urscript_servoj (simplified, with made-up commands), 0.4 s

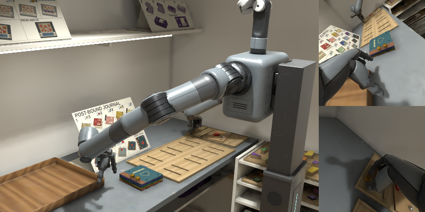R joints 40 47 -68 60 35 -75 126, 592 -473 25, 2 -3 -100, 2 -100 3, 15, tips 17 24 124, 25 68 125, 6 44 75, -13 41 66. L joints 32 75 -67 65 -40 57 71, 494 400 91, 0 0 -100, -24 97 0, 65, tips 17 9 123, 29 -101 125, 6 -44 75, -13 -40 66. Torso joints 778. Base. Camera -516 1480 806, 55 -79 -27, -82 -58 3
right: servoj([0.6966, 0.8269, -1.1842, 1.0392, 0.6128, -1.3048, 2.1909])
right: rq_move(215)
right: set_thumb([0.017, 0.024, 0.124])
right: set_index([0.025, 0.068, 0.125])
right: set_middle([0.006, 0.044, 0.075])
right: set_ring([-0.013, 0.041, 0.066])
left: servoj([0.5631, 1.3037, -1.1742, 1.1357, -0.6899, 0.9921, 1.2342])
left: rq_move(83)
left: set_thumb([0.017, 0.009, 0.123])
left: set_index([0.029, -0.101, 0.125])
left: set_middle([0.006, -0.044, 0.075])
left: set_ring([-0.013, -0.040, 0.066])
set_torso([0.778])
set_base([0.000, 0.000, 0.0000])

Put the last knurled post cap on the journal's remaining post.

right: servoj([0.6973, 0.8162, -1.1884, 1.0207, 0.6106, -1.2982, 2.1938])
right: rq_move(226)
right: set_thumb([0.017, 0.028, 0.124])
right: set_index([0.025, 0.064, 0.125])
right: set_middle([0.006, 0.044, 0.074])
left: servoj([0.5666, 1.3015, -1.1757, 1.1338, -0.6922, 0.9930, 1.2376])
set_base([0.000, 0.000, -0.0001])
